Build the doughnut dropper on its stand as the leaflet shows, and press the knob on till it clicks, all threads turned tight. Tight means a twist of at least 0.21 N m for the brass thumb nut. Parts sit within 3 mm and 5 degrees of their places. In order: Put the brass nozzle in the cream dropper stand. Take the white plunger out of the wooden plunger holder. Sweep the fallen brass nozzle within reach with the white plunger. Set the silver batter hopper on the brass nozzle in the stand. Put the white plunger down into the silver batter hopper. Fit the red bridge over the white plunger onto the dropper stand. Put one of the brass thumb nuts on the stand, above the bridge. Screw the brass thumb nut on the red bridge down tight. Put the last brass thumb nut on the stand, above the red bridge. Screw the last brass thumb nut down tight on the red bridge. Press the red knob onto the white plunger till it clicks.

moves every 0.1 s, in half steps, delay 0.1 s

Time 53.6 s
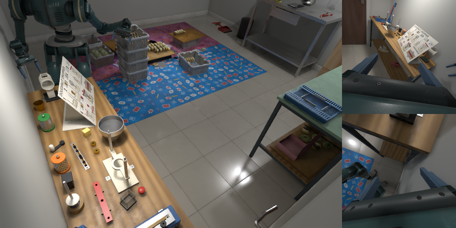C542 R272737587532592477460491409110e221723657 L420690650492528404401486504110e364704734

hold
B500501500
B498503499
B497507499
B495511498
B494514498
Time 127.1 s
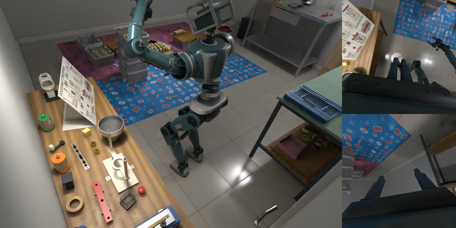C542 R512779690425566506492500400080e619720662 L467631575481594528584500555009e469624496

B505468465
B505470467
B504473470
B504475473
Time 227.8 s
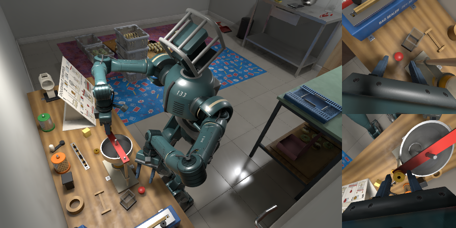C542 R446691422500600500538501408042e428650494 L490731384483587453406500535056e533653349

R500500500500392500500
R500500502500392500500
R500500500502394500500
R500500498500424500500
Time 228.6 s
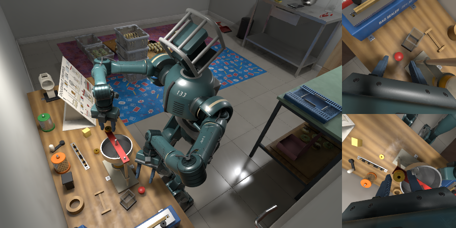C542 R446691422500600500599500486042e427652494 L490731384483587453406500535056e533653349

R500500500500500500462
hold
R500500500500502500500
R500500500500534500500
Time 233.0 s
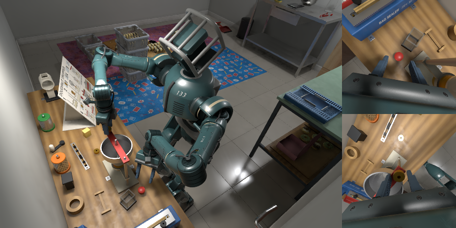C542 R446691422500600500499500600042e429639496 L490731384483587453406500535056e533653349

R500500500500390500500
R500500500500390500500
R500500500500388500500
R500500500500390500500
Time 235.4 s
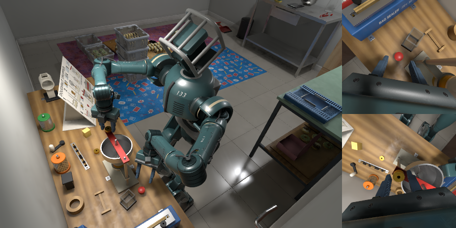C542 R446691422500600500598500478042e427652493 L490731384483587453406500535056e533654349

R500500500500500500460
R500500500500500500463
R500500500
R500500500500502500500
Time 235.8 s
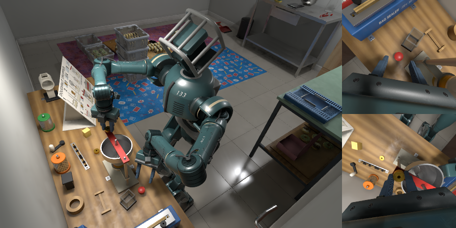C542 R446691422500600500598500478029e427652493 L489731384483587453406500535056e533654349

R500500500500534500500
R500500500500578500500
R500500500500606500500
R500500500500616500500
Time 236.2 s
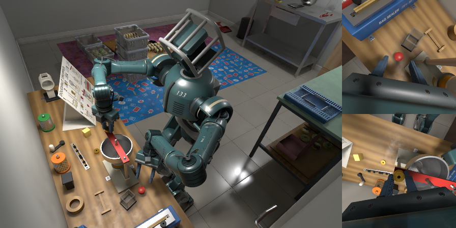C542 R446691422500600501577501436029e427652493 L490731384483587453406500535056e533654349

R500500500498614500500e501484504
R502500500498614500500
R502500500500614500500
R502500500500616500500 L500500500
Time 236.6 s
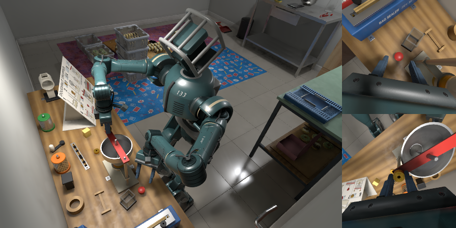C542 R445691422500600501504501400029e428649494 L489731384483587453406500535056e533653349

R502500500498614500500
R502500500498614500500
R502500498498614500500
R502500498498616500500
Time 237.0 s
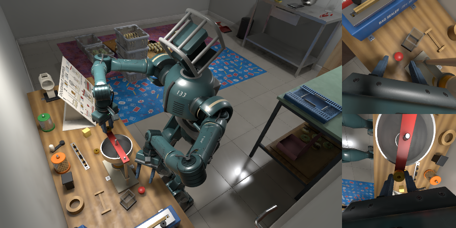C542 R445691422500600501429501429029e428648494 L489731384483587453406500535056e533653349

R502500498498616500500
R502500498498614502500
R502500498498614502500e503482504
R500500498498614502500
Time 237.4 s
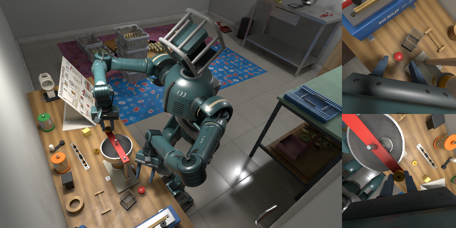C542 R446692423500600501400500506029e428645495 L489731384483587453406500535056e533653349

R500500498498614502500
R500500498498616502500
R500500498498614502500
R500500498500616502500
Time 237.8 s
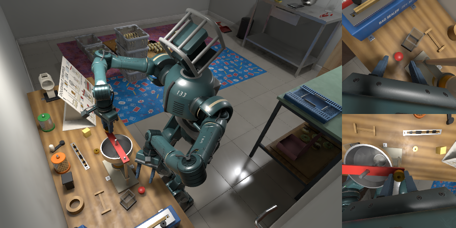C542 R446692422500600500430500571029e428643495 L489731384483587453406500535056e533653349

R500500498500616500500e504482501
R500500498500616500500
R500500498500614500500
R500500498500612500500
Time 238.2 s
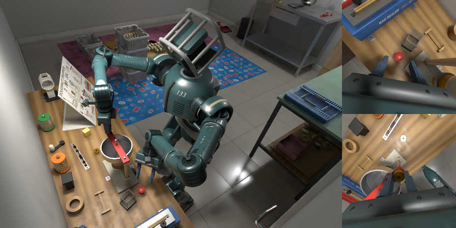C542 R446692422500600500516500599029e429639496 L490731384483587453406500535056e533653349

R500500498500602500500
R500500500500582500500
R500500500500550500500
R500500500500522502500
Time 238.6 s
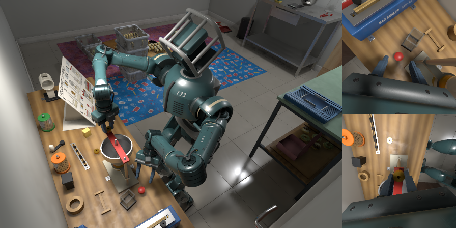C542 R446692422500600501568500573029e430637496 L490731384483587453406500535056e533653349

hold
R500500500500500500500
R500500500500500500513
hold
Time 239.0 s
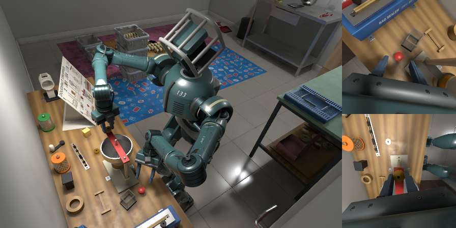C542 R446692422500600501570500571032e430637496 L490731384483587453406500535056e533653349

hold
hold
R500500500500498500500
R500500500500468500500
R500500500500424500500
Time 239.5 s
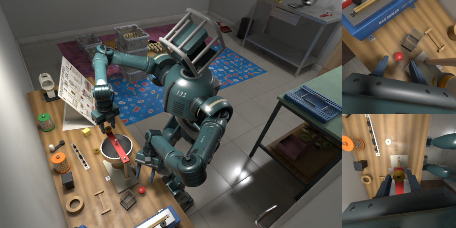C542 R446692422500600501568500573042e430637496 L490731384483587453406500535056e533653349

R500500500500398500500
R500502500500390500500
R500500500500390500500e498508498
R500500500500390500500
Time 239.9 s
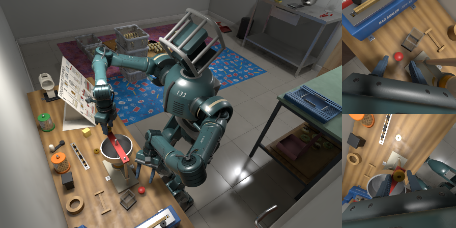C542 R446692422500600500502500600042e429640495 L490731384483587453406500535056e533653349

R500500500500390500500
R500502500502390500500
R500500500500390500500
R500500500500388500500
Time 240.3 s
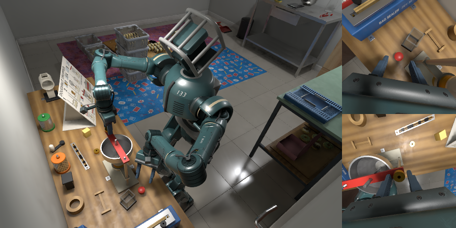C542 R446692422500600501430499571042e428643495 L489731384483587453406500535056e533653349

R500500500500388500500
R500500500500390500500
R500500500500392500500
R500500500500390500500
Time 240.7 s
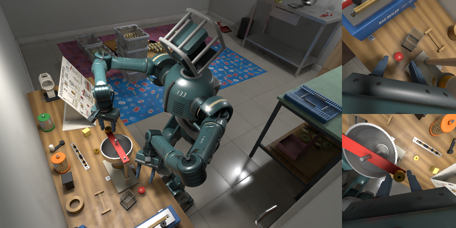C542 R446692422500600500400500499042e428646495 L490731384483587453406500535056e533653349

R500500500502388500500
R500500500500390502500
R500500500500390500500
R500500500502392500500
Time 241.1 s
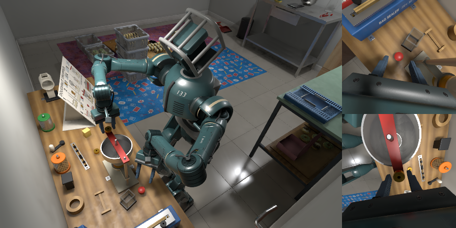C542 R446692422499600500432500427042e428649494 L490731384483587453406500535056e533653349

R500500500502390500500e500502500
R500500500500388500500
R500500500500388500500
R500500500500390500500
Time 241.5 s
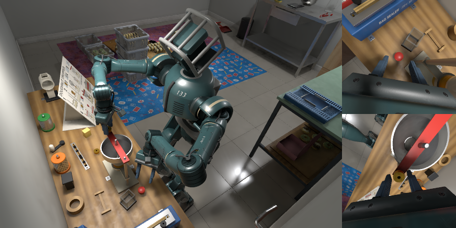C542 R446692422500600500506500400042e428650494 L490731384483587453406500535056e533653349

R500500498500390500500
R500500500500388500500
R500500500502390500500
R500500500502390500500
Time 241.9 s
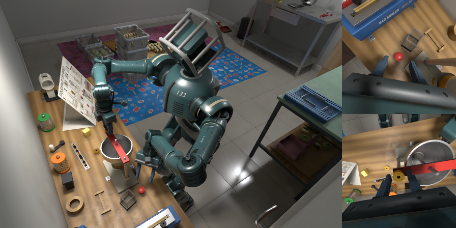C542 R446692422500600500576500435042e427652494 L490731384483587453406500535056e533653349

R500500500500420500500
R500500500500466500500
hold
R500500500500500500460
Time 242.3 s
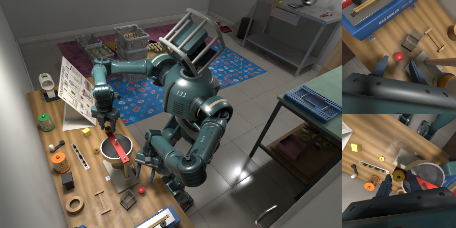C542 R446692422500600500597500475042e427653493 L489731384483587453406500535056e533653349

R500500500500500500460
R500500500500500500460
hold
R500500500500502500500
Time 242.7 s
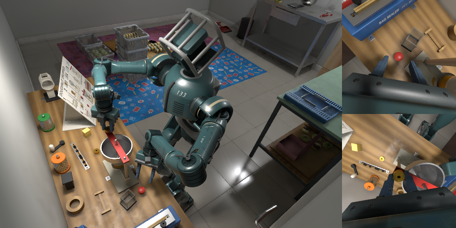C542 R446692422500600500597500475029e427653493 L489731384483587453406500535056e533653349

R500502500500534500500
R500502500500578500500
R500502500500606500500
R500502500500616500500e501486504
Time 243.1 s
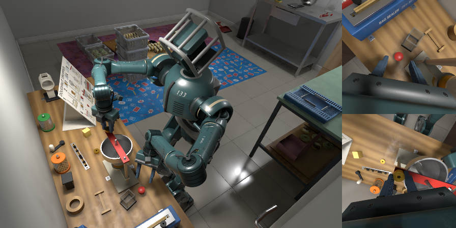C542 R446692422500600501581500442029e427652493 L490731384483587453406500535056e533653349

R500502500500614500500
R502502500500614500500
R502502500500614500500
R502502500498616500500
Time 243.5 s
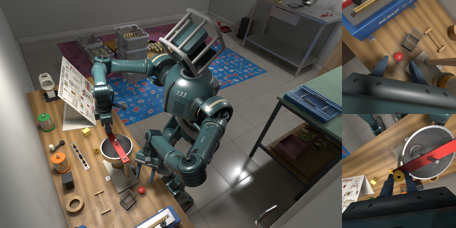C542 R445692422500600501511501401029e428649494 L489731384483587453406500535056e533653349

R502502500498614502500
R502502500500614500500
R502502498498614500500
R502502498498614500500
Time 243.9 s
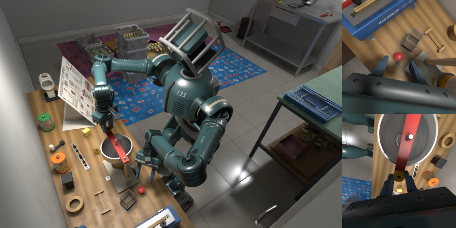C542 R445692422500600501434500425029e428648494 L489731384483587453406500535056e533653349

R502502498498614500500e502484502
R502502498498616500500
R502502498498614500500
R500502498498614500500
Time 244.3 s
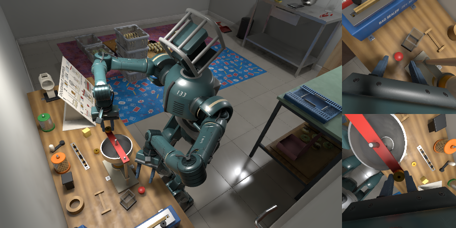C542 R446692423500600501400500499029e428645495 L490731384483587453406500535056e533653349

R500502498498614500500
R500502498498616502500
R500502498498614502500
R500502498500616500500
